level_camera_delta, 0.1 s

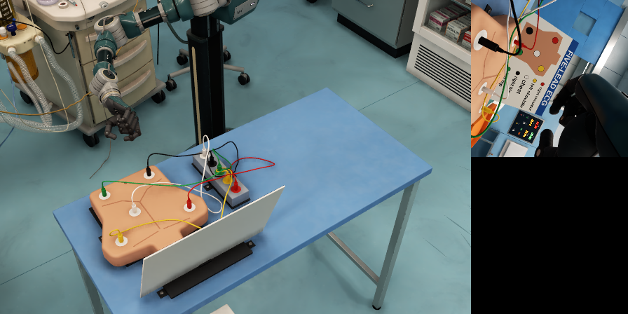R -351 1136 1258, -18 23 -96, 98 -2 -19, 11, tips 17 28 106, 18 65 107, 7 43 74, -10 41 65, -21 39 59. Base. Camera 1340, -1 69 72, 100 1 0

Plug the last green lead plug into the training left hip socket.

R514480520500500500500t500499500i500500500m500500500r500499500l500500500 B500500500
